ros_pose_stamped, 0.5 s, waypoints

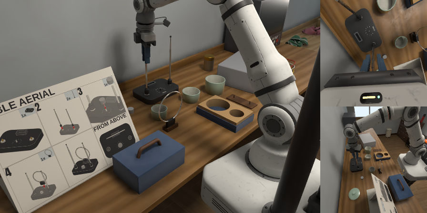R 669 68 198, 1 0 -100, -98 21 -1, 20. Camera -292 651 652, 71 -48 -52, -56 -83 0
pose: {position: {x: 0.6690, y: 0.0676, z: 0.1982}, orientation: {x: -0.627, y: 0.779, z: -0.002, w: 0.003}}
gripper: {position: 0.0197}

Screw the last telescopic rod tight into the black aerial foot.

pose: {position: {x: 0.6696, y: 0.0674, z: 0.1977}, orientation: {x: -0.948, y: 0.318, z: -0.002, w: 0.002}}
